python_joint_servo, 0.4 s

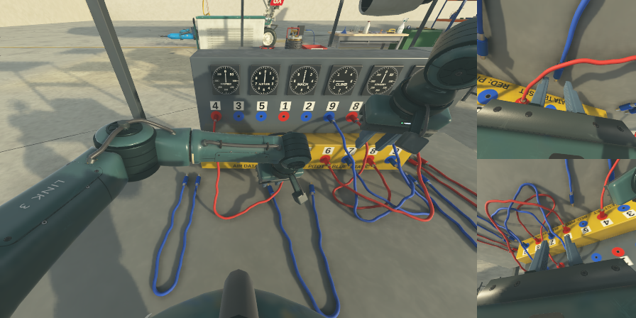R joints 129 65 -111 120 88 -85 67, 448 -295 218, 41 -11 -90, 24 97 0, 31. L joints 87 -5 -98 78 63 -84 97, 500 -99 37, 42 6 -90, -17 98 -1, 31. Torso joints 360. Base. Head 0 40. Camera 115 0 448, 77 0 -64, 0 -100 0
right.servo_j([2.259, 1.130, -1.942, 2.103, 1.535, -1.484, 1.178])
right.gripper.move(0.031)
left.servo_j([1.521, -0.093, -1.707, 1.355, 1.104, -1.459, 1.685])
left.gripper.move(0.031)
torso.move(0.360)
base.move(0.000, 0.000, 0.000)
head.move(0.001, 0.691)

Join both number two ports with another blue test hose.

right.servo_j([2.265, 1.128, -1.938, 2.097, 1.544, -1.491, 1.173])
left.servo_j([1.504, -0.100, -1.745, 1.385, 1.090, -1.442, 1.738])
torso.move(0.356)
head.move(0.000, 0.690)
